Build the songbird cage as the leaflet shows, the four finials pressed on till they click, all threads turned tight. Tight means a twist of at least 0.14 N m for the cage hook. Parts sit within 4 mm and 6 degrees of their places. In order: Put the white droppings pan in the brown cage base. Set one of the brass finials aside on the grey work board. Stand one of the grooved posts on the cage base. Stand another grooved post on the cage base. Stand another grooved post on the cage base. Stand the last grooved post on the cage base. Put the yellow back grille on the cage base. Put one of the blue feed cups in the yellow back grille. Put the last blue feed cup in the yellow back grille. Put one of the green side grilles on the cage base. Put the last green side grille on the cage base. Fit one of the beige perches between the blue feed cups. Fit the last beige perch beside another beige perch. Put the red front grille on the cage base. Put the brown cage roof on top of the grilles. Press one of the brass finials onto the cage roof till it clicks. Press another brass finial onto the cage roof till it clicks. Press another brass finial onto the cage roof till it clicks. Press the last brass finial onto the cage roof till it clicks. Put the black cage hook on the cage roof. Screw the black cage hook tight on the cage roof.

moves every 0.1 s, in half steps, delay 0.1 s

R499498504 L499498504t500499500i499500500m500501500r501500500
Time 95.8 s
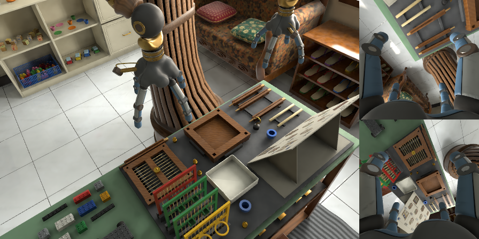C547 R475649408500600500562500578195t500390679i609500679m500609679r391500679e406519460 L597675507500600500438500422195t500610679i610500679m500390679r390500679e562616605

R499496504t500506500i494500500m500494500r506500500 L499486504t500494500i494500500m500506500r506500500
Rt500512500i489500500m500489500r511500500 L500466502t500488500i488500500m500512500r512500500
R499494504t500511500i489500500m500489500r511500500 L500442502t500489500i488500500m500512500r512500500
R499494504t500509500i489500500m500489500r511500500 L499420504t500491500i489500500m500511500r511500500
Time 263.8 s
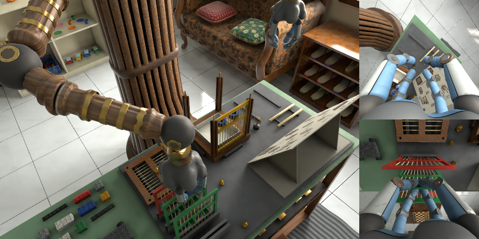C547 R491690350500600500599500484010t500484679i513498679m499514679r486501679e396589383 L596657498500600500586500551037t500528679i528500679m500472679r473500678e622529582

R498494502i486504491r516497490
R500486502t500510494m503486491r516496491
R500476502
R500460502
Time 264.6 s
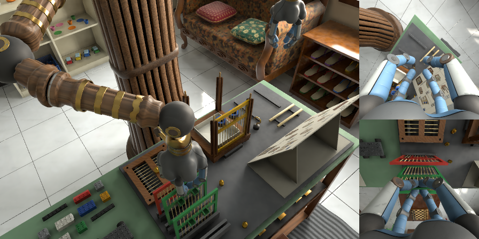C547 R491678351500600499599499486008t500486678i512498677m499514677r487502678e394581382 L596657498500600500586500551037t500528679i528500679m500472679r473500678e622529581

R507400518502482500500e502444490
R508398520500480500500e504440491
R510396520500480502500e510446492
R510396522502480500500i487507492r516492490e509444494
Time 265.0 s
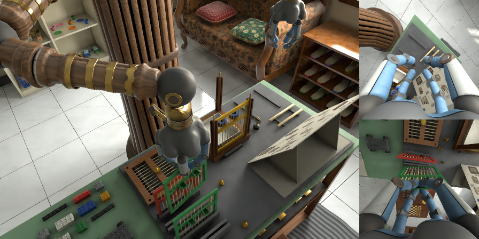C547 R493656354501600499600499499008t500486678i512498677m499513677r487502678e392569380 L596657498500600500586500551037t500528679i528500679m500472679r473500678e622529581

R510396522502478500500
R509404526502476500500
R511416537502474500500
R512434550500468500500t499510494i487508492r516491490e511466498
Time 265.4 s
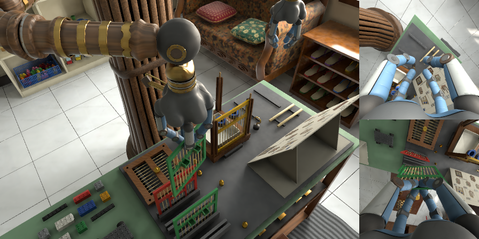C547 R496631360500600500598500518008t500486678i512498677m499513677r487502678e393556380 L596657498500600500586500551037t500528679i528500679m500472679r473500678e622529581

R511454566500462500500e513470499
R510472580502458500500
R510486590502454500500t499510494i487509492m505486491r516490490
R511496596500452500500
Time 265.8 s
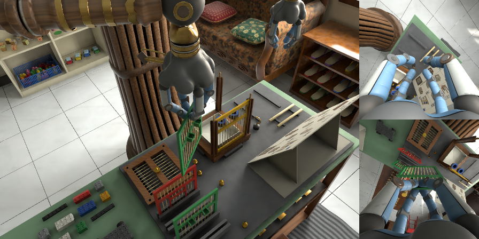C547 R499623373500600500590500543008t500486678i512498677m499513677r487502678e394551380 L596657498500600500586500551037t500528679i528500679m500472679r473500678e622529581

R512500601500450500500e526500495
R512498601502450500500e532498494
R510498600502452500500e534502495
R510498600502452500500t499511494i487510492r516489490e542502494
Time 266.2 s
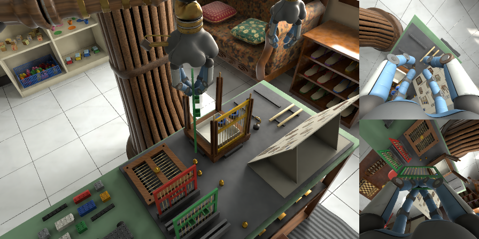C547 R502622395500600499568500573008t500486678i512498677m499514677r487502678e398551379 L596657498500600500586500551037t500528679i528500679m500472679r473500678e622529581

R512492601502450500500
R513490595502454500500
R511494586502460500500
R510496571502466500500
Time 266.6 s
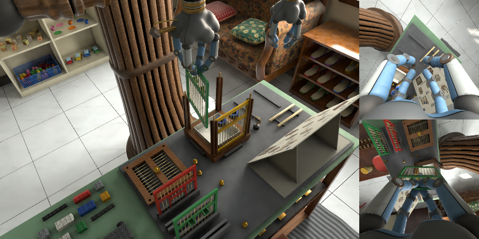C547 R505621419500600499533501594008t500486678i512498677m499514677r487502678e411551377 L596657498500600500586500551037t500528679i528500679m500472679r473500678e622529582

R507500553502476500500t499511493i487511492m506486491
R504502531500486500500e527498499
R499504514
R497504505502498498500t499511493i487510492
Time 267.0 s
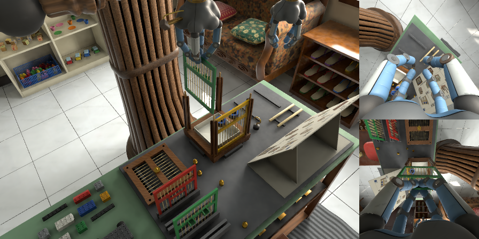C547 R507621429500600499518501598008t500486677i512499677m499514677r487502678e417551377 L596657498500600500586500551037t500528679i528500679m500472679r473500678e622529582

Rt499511494m507485492
hold
Rt499511494
Rt499511493m507485491
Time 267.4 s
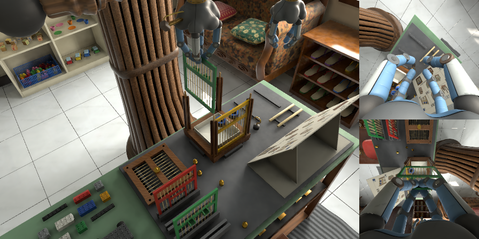C547 R507622429500600500517500599008t500486678i512499678m499514678r487502678e417551377 L596657498500600500586500551037t500528679i528500679m500472679r473500678e622529581

R498498500t499511493
R499498496504500503500t499511493
R502498492507500504500t499511494
R504498489509500506500t499511494
R502502488509500506500t499511494
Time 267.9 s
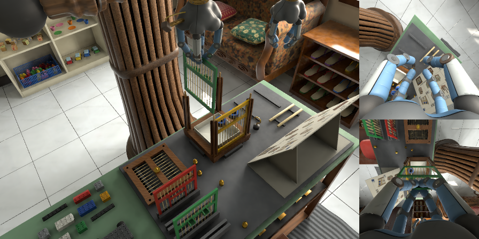C547 R508622428499600503517497599008t500486677i512499678m499514678r487502678e417552377 L596657498500600500586500551037t500528679i528500679m500472679r473500678e622529582

R499510494t499511493
R498516498t499511493m508485491
R498516500t499511493
R498512498t498511493
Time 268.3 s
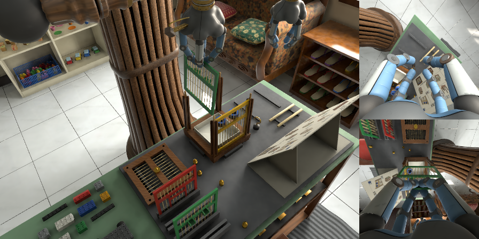C547 R509624427496600507517494598008t500486677i512499678m499514678r487502678e417555377 L596657498500600500586500551037t500528679i528500679m500472679r473500678e622529582

R501506494t498511493
R504502493t498511493
R501504494t498511493
R498508498t498511494
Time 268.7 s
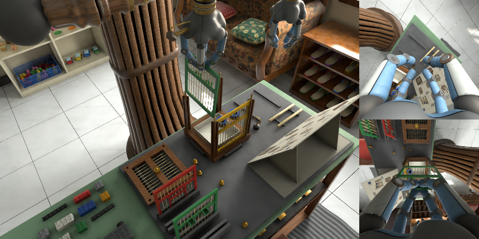C547 R510626426496600507517494598008t500486677i512498678m499514678r487502678e418556377 L596657498500600500586500551037t500528679i528500679m500472679r473500678e622529582

R496508501t498511494e504500501
R496504501t498511493
Rt498511493
Rt498511493
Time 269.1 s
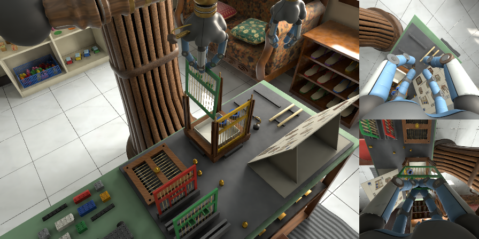C547 R510628425496600507517494598008t500486677i512498678m499514678r487502678e418556377 L596657498500600500586500551037t500528679i528500679m500472679r473500678e622529581

Rt498511493
Rt498511493
Rt498511493m509485490
Rt498511493
Rt498511493
Rt498511494m509485491
Rt498511494
Rt498511494
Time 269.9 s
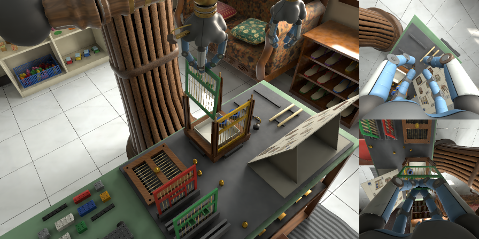C547 R510628425496600507517494598008t500486677i513498678m499514677r487502678e418556377 L596657498500600500586500551037t500528679i528500679m500472679r473500678e622529581

Rt498511493
R496500501t498511493
R496502501t498511493
R496504501t498511494
R496510501t498511494
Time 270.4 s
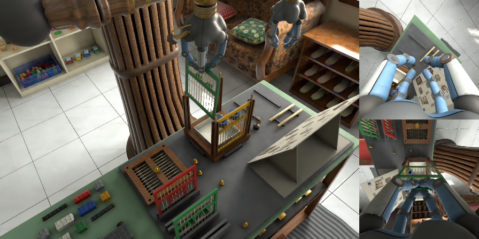C547 R510628425496600507517494598008t500486677i513498678m499514678r487502678e418556377 L596657498500600500586500551037t500528679i528500679m500472679r473500678e622529581

R496514501t498511494
R493514505498500498500t498511493
R490512510495500495500t498511493
R489512514493500494500t498511493
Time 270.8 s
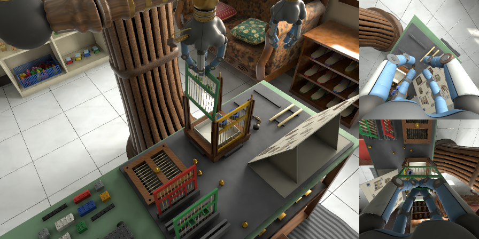C547 R509631426497600506517495598008t500486677i513498678m499514678r487502678e417559377 L596657498500600500586500551037t500528679i528500679m500472679r473500678e622529581

R487512516493500494500t498511493
R487512514493500494500t498511493
R489514512495500495500t498511493
R492512507496500497500t498511493
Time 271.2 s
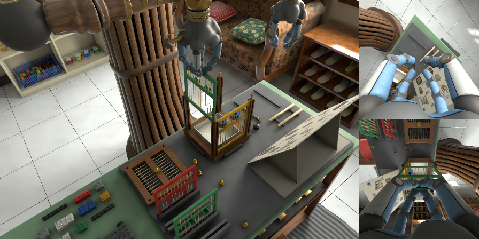C547 R507634428500600501517499599008t500486677i513498678m499514678r487502678e416559377 L596657498500600500586500551037t500528679i528500679m500472679r473500678e622529581

R495510503t498511493
Rt498511493m510485490
Rt498511493
Rt498511494
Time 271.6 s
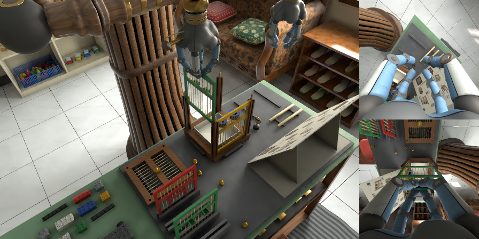C547 R507636429501600500517500599008t500486677i513498678m499514678r487502678e416561377 L596657498500600500586500551037t500528679i528500679m500472679r473500678e622529581

Rt498511494m510485491
R496500499t498511494
R498508500t498512493
R498516502t498512493e504508501
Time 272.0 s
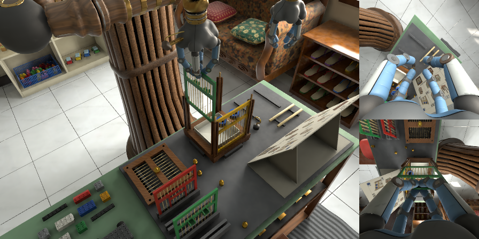C547 R507636429501600500517500599008t500486677i513498678m500514678r487502678e416561377 L596657498500600500586500551037t500528679i528500679m500472679r473500678e622529581

R498532502t498512493e504514501
R498546502500502500500t498512493e502526500
R496556499t498512493e502536502
R496558499t498512493e500536502
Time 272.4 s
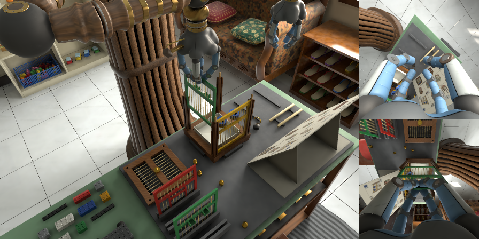C547 R507644429501600500517500599008t500486677i513498678m500514678r487502678e417564377 L596657498500600500586500551037t500528679i528500679m500472679r473500678e622529581

R496564501t498512493e501542504
R498572502t498512493e501544504
R498578502t498512493e501542504
R498582502t498512493
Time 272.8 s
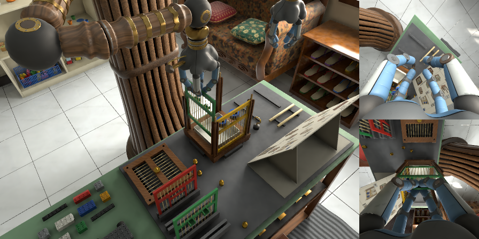C547 R507659429501600500517500598008t500486677i513498678m500514678r487502678e417573378 L596657498500600500586500551037t500528679i528500679m500472679r473500678e622529581

R496576501t498512493
R496566499t498512493
R496548499t498512493
R498530502t498512493
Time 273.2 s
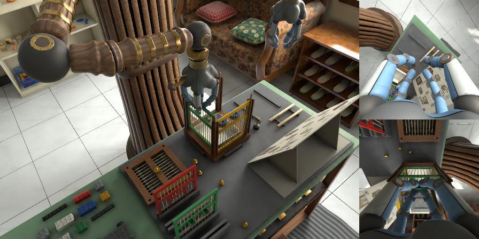C547 R507676429501600500517500598008t500486677i513498678m500514678r487502678e417583380 L596657498500600500586500551037t500528679i528500679m500472679r473500678e622529581

R498518502t498512493
R498510500t498512493
Rt498512493
Rt498512493
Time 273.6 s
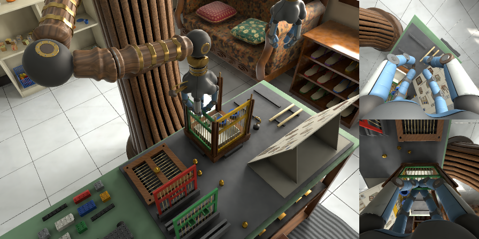C547 R507681429501600500517500598008t500486677i513499678m500514678r487502678e418586380 L596657498500600500586500551037t500528679i528500679m500472679r473500678e622529581

Rt498512493
Rt498512493
Rt498509495i489505494m504487493r513495493
Rt499504498i496503498m503495498r505496498
Rt500499500i501500500m500501500r499500500
Rt500499500
Rt500498500i502501500m501502500r498499500
Rt500498500i502501500m501502500r498499500
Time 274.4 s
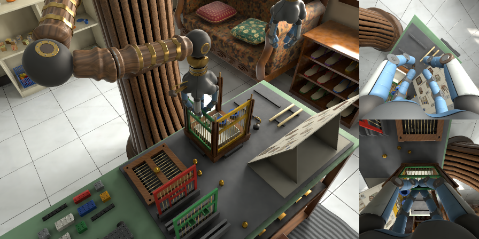C547 R507681429501600500517500598012t500484678i514498678m499516678r485503678e417586380 L596657498500600500586500551037t500528679i528500679m500472679r473500678e622529581

R496500501t500495500i507501500m501505500r494499500
Rt500487500i514502500m501512500r486498500
Rt500489501i513502501
Rt500494501i508501501m500507501r492498501
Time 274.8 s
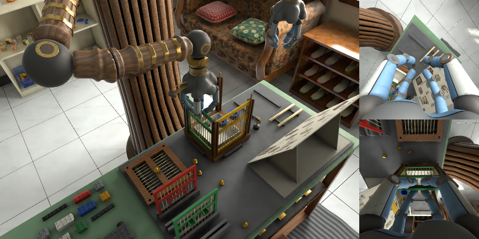C547 R507681429501600500517500598028t500475678i523499677m500523678r477501678e417586380 L596657498500600500586500551037t500528679i528500679m500472679r473500678e622529581

Rm500503501
R498496502
R498492500
R498482498500502500500
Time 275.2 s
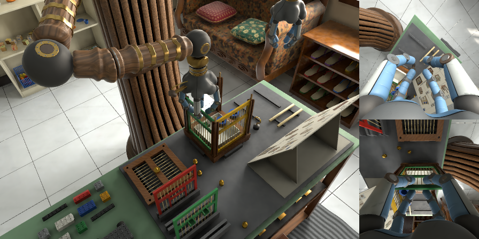C547 R507681429501600500517500598036t500472679i528500678m500528679r472500679e417586380 L596657498500600500586500551037t500528679i528500679m500472679r473500678e622529581

R497470495500504500500
R501456486500510498500
R504448472500520498500e491468494
R505448454500530500500e485468493
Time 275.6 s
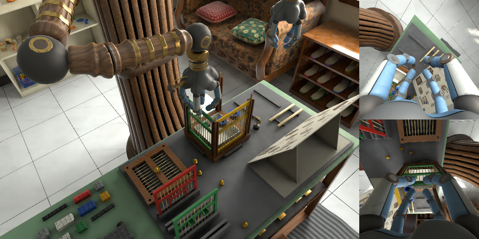C547 R508673426502600500524500597036t500472679i528500678m500528679r472500679e416583380 L596657498500600500586500551037t500528679i528500679m500472679r473500678e622529581

R503454435502538500500
R494466419502544500500
R489476408502548500500
R482486400500548500500
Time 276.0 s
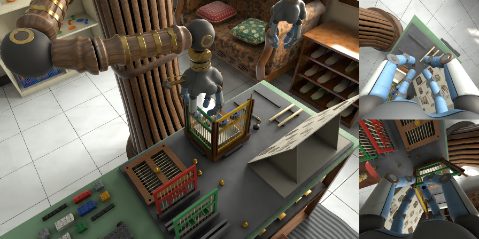C547 R508664411501600500552499586036t500472679i528500678m500528679r472500679e410578379 L596657498500600500586500551037t500528679i528500679m500472679r473500678e622529581

R475492397500548500500
R473496396500548502500e462498504
R473496394498550502500e475494503
R475496395498550500500e477496503
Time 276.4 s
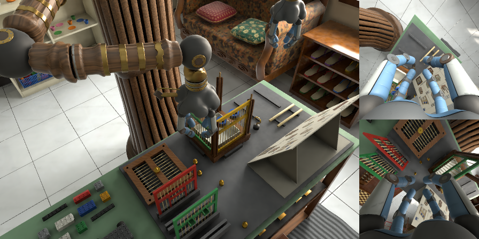C547 R503663388501600501580499560036t500472679i528500678m500528679r472500679e400578380 L596657498500600500586500551037t500528679i528500679m500472679r473500678e622529581

R475496397500548500500e479500504
R476498397500548500500e491502502
R480502398498548500500
R488508401498548502500
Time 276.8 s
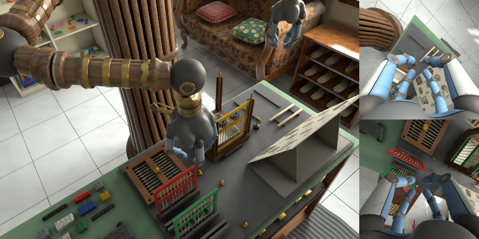C547 R498662364501600501597499526036t500472679i528500678m500528679r472500679e395577381 L596657498500600500586500551037t500528679i528500679m500472679r473500678e622529581

R495514405498548502500
R503518419498540500500e536510495
R507518436498532500500
R507512458496522499500
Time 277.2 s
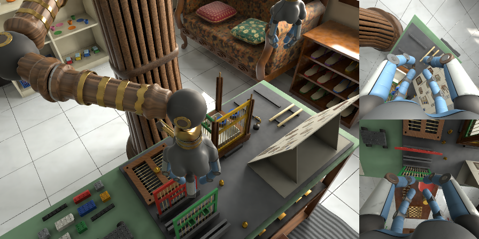C547 R498666344500600502600500493036t500472679i528500678m500528679r472500679e400580380 L596657498500600500586500551037t500528679i528500679m500472679r473500678e622529581

R503508476496514499500
hold
R500498500
hold
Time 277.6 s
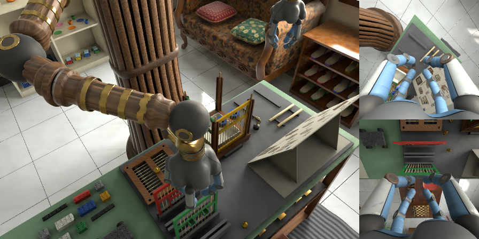C547 R498668339500600500599500483036t500472679i528500678m500528679r472500679e403581380 L596657498500600500586500551037t500528679i528500679m500472679r473500678e622529582

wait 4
R500498502
hold
hold
hold
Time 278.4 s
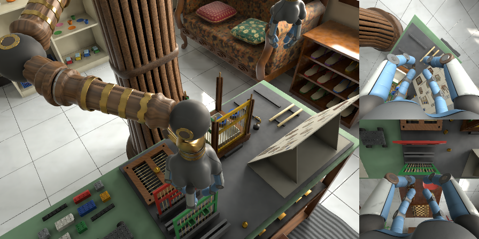C547 R499668339501600500599499484036t500472679i528500678m500528679r472500679e403581380 L596657498500600500586500551037t500528679i528500679m500472679r473500678e622529582

R498506502
R497516504
R499530504
R500544502
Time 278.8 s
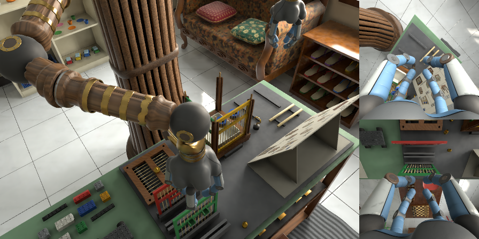C547 R499670339500600500599500484036t500472679i528500678m500528679r472500679e403582380 L596657498500600500586500551037t500528679i528500679m500472679r473500678e622529582

R498556502e518524504
R498562502
R498554502
R497546504
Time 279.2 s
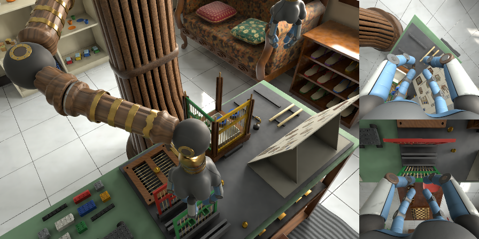C547 R499683339500600500599500484036t500472679i528500678m500528679r472500679e405588381 L596657498500600500586500551037t500528679i528500679m500472679r473500678e622529581

R498532502
R499520504
R500510502
R498504502
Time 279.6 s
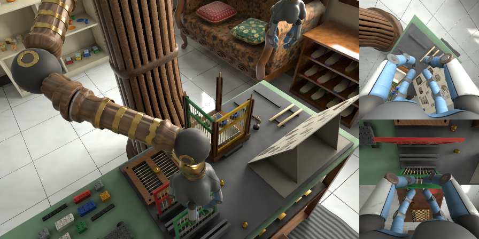C547 R499690339500600500599500484036t500472679i528500678m500528679r472500679e407593383 L596657498500600500586500551037t500528679i528500679m500472679r473500678e622529582

hold
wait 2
Rt500505500i496500501m500495500r506500500
hold
Rt500505500i495500500m500495500r506500500
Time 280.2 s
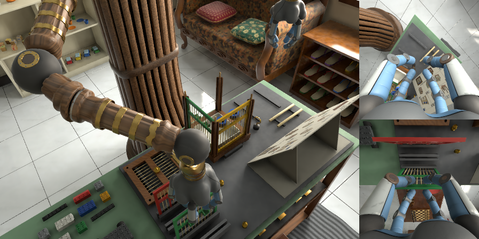C547 R499690339501600500599499484034t500473679i527500679m500527679r473500679e407593383 L596657498500600500586500551037t500528679i528500679m500472679r473500678e622529581

Rt500505500i494500500m500495500r506500500
Rt500505500i494500500m500495500r506500500
Rt500505500i494500500m500495500r506500500
Rt500505500i494500499m500494500r507500499
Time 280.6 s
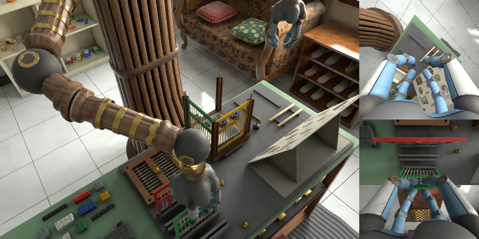C547 R499690339501600500599499484021t500480679i521500680m500521679r480500680e407593383 L596657498500600500586500551037t500528679i528500679m500472679r473500678e622529581

Rt500505500i494500499m500494500r507500499
Rt500500499i494500500m500494500r501500499
Rt500503498i496500498m501496497r505499497
Rt500507496i491501494m501490493r512499493
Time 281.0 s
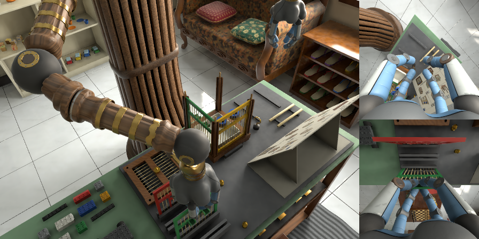C547 R499690339501600500599499484012t500484679i516499680m499516680r484501680e407593383 L596657498500600500586500551037t500528679i528500679m500472679r473500678e622529581

Rt500512494i485502490m501485490r518499490
R498496500t500512493i484502490m502484490r518498489
R498494502t500511494i486503492r517497490
R498484502r517496490
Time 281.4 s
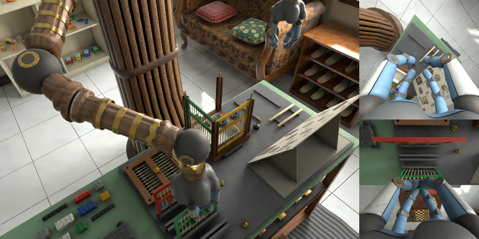C547 R499690339500600500599500484008t500486678i512498677m498514678r487502678e407593383 L596657498500600500586500551037t500528679i528500679m500472679r473500678e622529581

R498472502
R501458504500502500500r517495490e504476493
R504444511500504500500e502468490
R506430520500506500500e500466490
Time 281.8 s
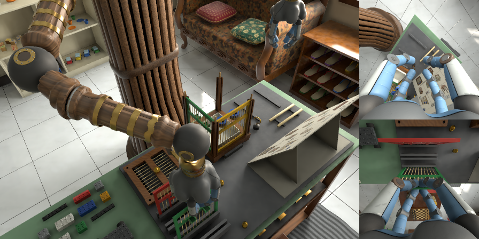C547 R499685339501600500599499483008t500486678i512498677m498514678r487502678e406590382 L596657498500600500586500551037t500528679i528500679m500472679r473500678e622529582

R508418530500510500500i487505492m503485492r517494490e498468491
R514412540502516500500e500464492
R518408549502520500500e506462491
R519408555502522500500e508462491
